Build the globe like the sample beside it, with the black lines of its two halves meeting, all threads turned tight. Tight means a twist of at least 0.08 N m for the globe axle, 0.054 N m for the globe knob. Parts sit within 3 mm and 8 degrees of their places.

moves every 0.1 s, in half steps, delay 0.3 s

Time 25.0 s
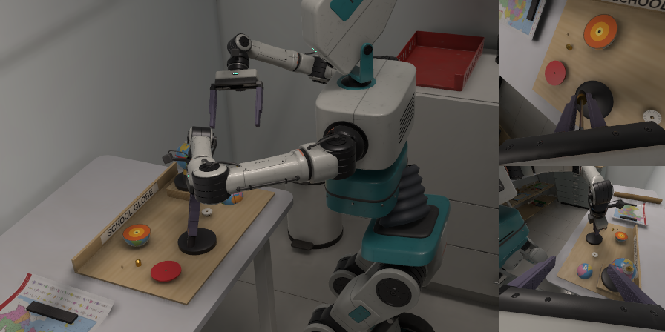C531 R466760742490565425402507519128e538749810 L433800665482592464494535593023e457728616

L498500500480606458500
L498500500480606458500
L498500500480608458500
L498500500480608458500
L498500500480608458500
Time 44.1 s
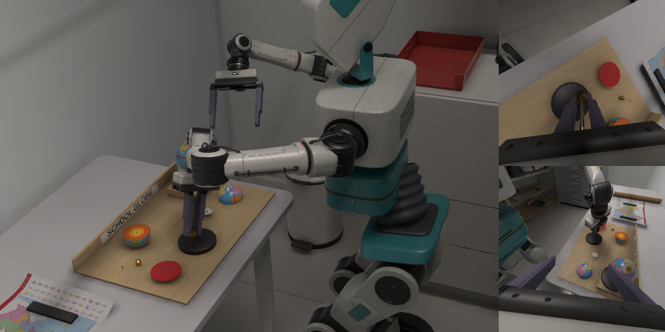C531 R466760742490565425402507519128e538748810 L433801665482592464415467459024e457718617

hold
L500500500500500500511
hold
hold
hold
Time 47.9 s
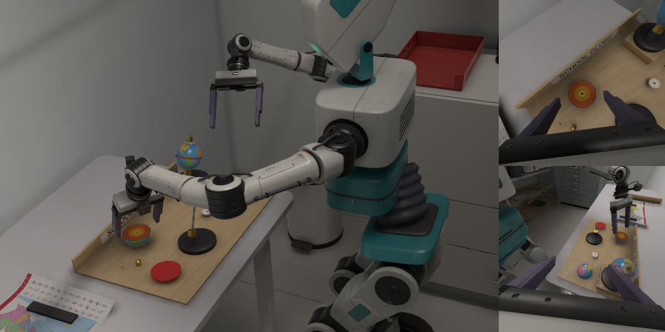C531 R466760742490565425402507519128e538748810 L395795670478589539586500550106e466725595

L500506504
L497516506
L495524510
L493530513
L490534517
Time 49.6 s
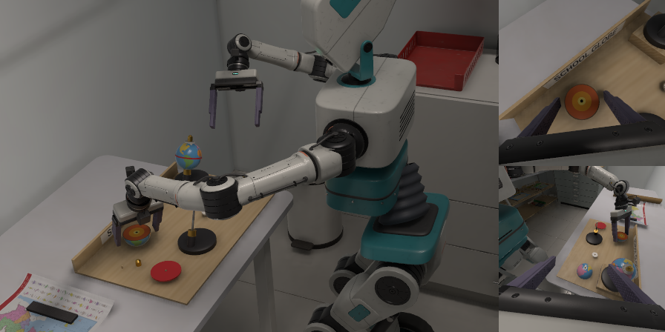C531 R466760742490565425402507519128e538748810 L392806675477589539587500550106e463729601

hold
hold
hold
L500500500500500500490
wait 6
L500496500
L500490500
L500474500
L502460500
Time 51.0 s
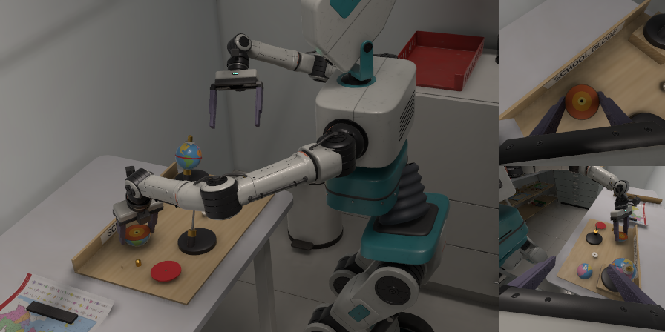C531 R466760742490565425402507519128e538748810 L392806675477589539587500550079e463729601

L510442501498500500500
L524428502496500502500
L546420506489500507500
L567420509483500508500
L581428510479500510500e513450489
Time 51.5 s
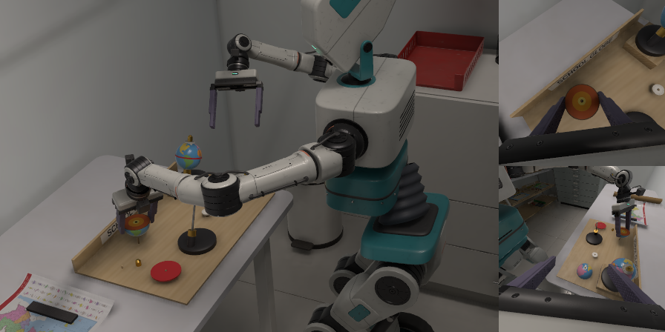C531 R466760742490565425402507519128e538748810 L394795676477589538587501550079e464726599

L589436511477500510500e511454495
L595442511477500508500e506460503
L597448511479500508500
L596460509479500508500
L588472506479500506500
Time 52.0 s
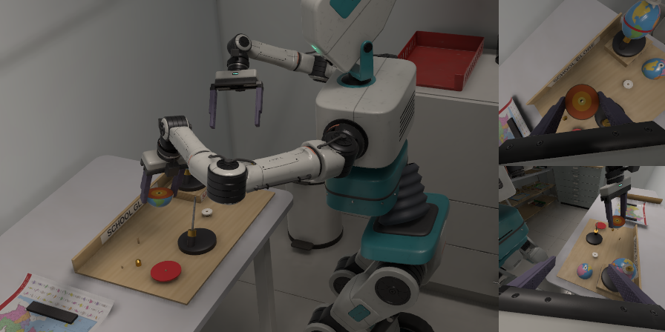C531 R466760742490565425402507519128e538748810 L415775678467592523586518549079e468714594

L568488501485500505500
L547502496490500501500
L522510496494500499500
L508510499496502500500
L500510496
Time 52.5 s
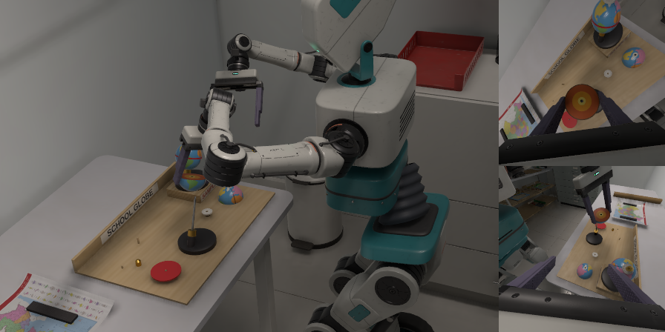C531 R466760742490565425402507519128e538748810 L438767679460592507583533544079e467705600

L498508496500500500500
hold
L500502500
hold
hold
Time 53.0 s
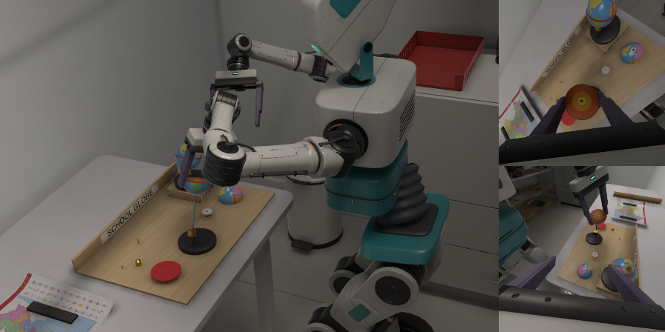C531 R466760742490565425402507519128e538748810 L438769679460592506584533544079e467706600

hold
L500502500
L498504498
L498508496
L498510496
L498510498
L498508498
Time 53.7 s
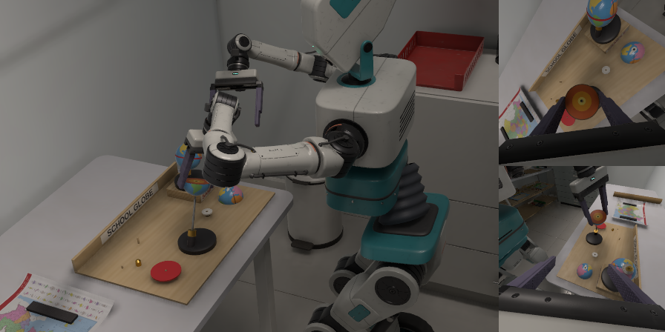C531 R466760742490565425402507519128e538748810 L438770678460592506584533544079e467707599

L498508498
L498508496
L498508496
L498508496
L498506498
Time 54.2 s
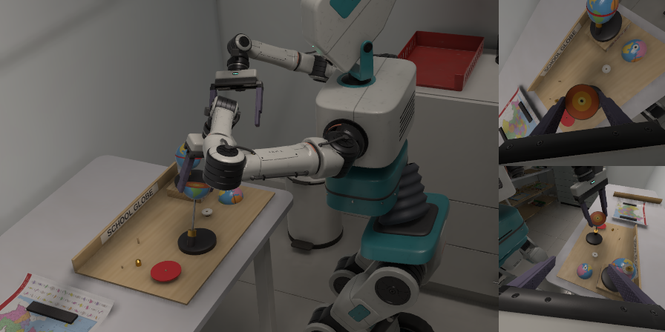C531 R466760742490565425402507519128e538748810 L438772677460592506584533543079e467708598

hold
hold
L500502500
L498506498e502496498
L496512496
L497516494
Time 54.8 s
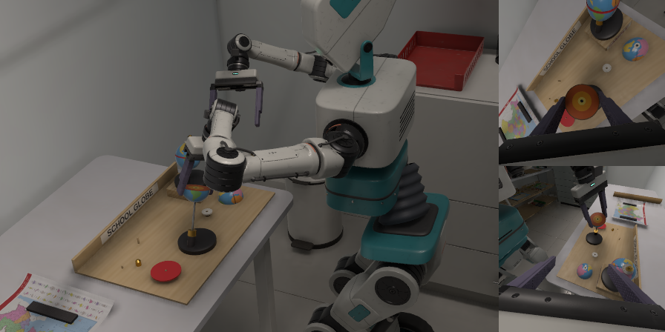C531 R466760742490565425402507519128e538748810 L438774677460592506584533544079e467709598

L495526489
L493536487
L491540485
L492542483
L492542483
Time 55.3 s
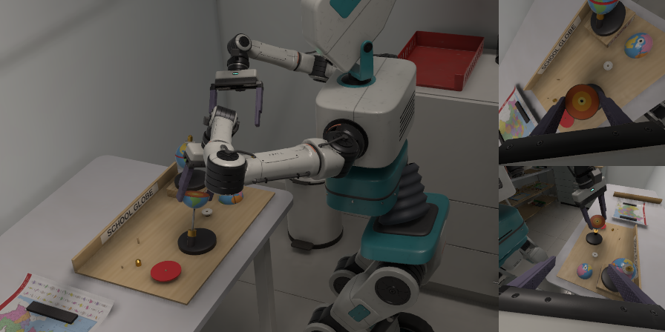C531 R466760742490565425402507519128e538748810 L437779675460592506584533544079e468710597

L491538485
L493530489
L495520491
L496512496
L498506498500502500527
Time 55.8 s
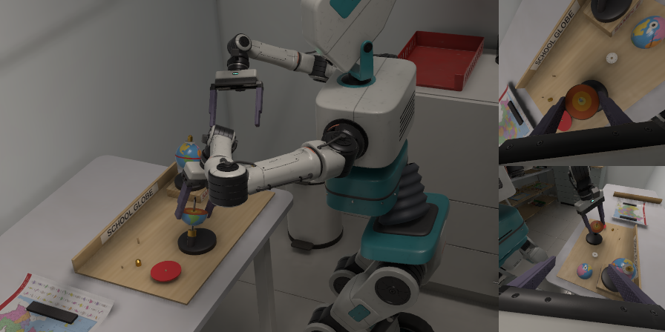C531 R466760742490565425402507519128e538748810 L434790670460592506584533543079e469716593

hold
hold
hold
hold
hold
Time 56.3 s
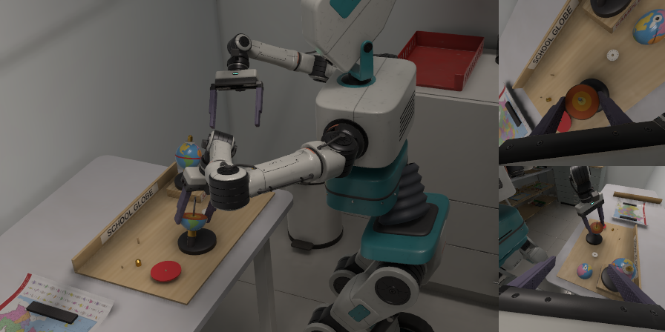C531 R466760742490565425402507519128e538748810 L434792670461592506584533543079e469717592

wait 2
L502496500
L506490501
L512474497
L517456494502496500500e511480491
L517430488504488498500
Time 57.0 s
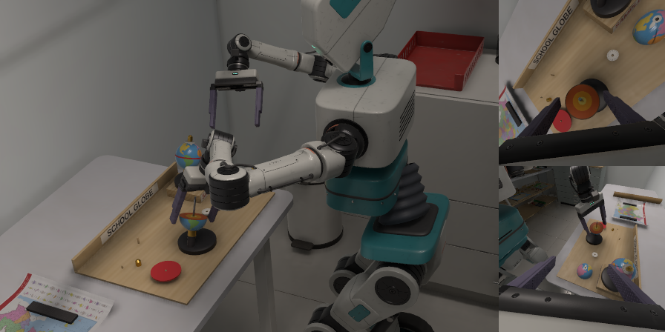C531 R466760742490565425402507519128e538748810 L434792670460592506584533543106e469717592

L512412477506476497500
L501406464511458493500
L489412451515444491503
L476438441515442493500
L464472434515444495500
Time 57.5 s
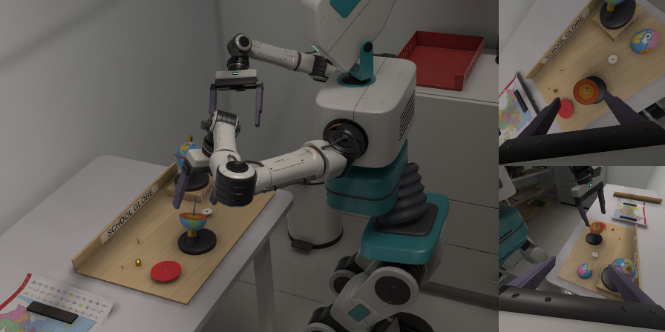C531 R466760742490565425402507519128e538748810 L438774666461592505578530555106e473712588

L456518433513442495500
L456558439513438495500e514520481
L459584450514434497500
L460592456514432499500
L465596464512434499500
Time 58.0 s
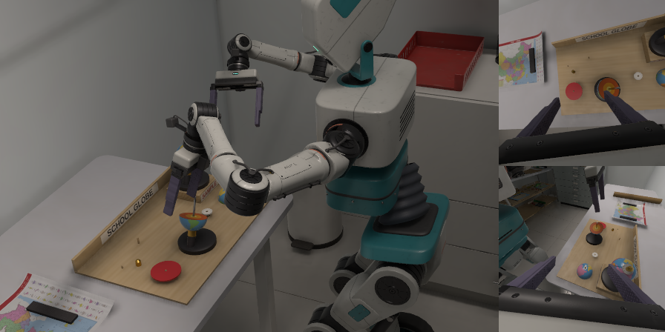C531 R466760742490565425402507519128e538748810 L428769647467594497531513594109e479714581

L470592473510440499500
L478574482508452501500
L485554489506464503500
L490532495504478502500
L494518499502488500500
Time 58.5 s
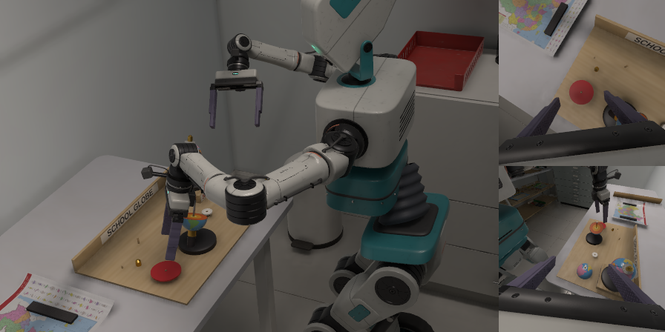C531 R466760742490565425402507519128e538748810 L420792639472596490477503597109e478720581

L498508500
hold
hold
hold
L500500500
